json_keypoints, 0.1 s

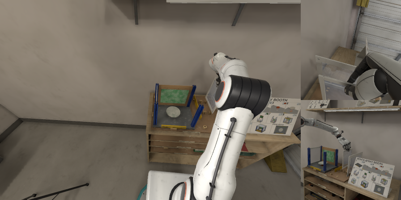R 763 -316 305, 38 -2 -92, -10 -100 -2, 0, tips 21 57 176, 23 76 178, 9 64 90, -14 60 80, -31 60 72. Base. Camera 24 162 821, 72 6 -70, 8 -100 0
{"arm": {"points": [717.8, -314.4, 415.5, 764.4, -306.5, 304.8, 762.5, -326.4, 304.4], "thumb": [21.2, 56.8, 175.8], "index": [23.2, 76.2, 177.8], "middle": [9.5, 63.6, 89.5], "ring": [-14.1, 60.1, 79.7], "little": [-31.3, 59.6, 72.4]}, "base": [0.0, 0.0, 0.000]}

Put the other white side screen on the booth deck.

{"arm": {"points": [705.6, -299.9, 455.9, 751.1, -292.1, 344.6, 749.2, -312.0, 344.2], "thumb": [25.4, 90.4, 160.4], "index": [30.2, 42.2, 160.8], "middle": [9.4, 63.7, 89.4], "ring": [-14.3, 60.4, 79.3], "little": [-30.4, 58.9, 72.4]}}
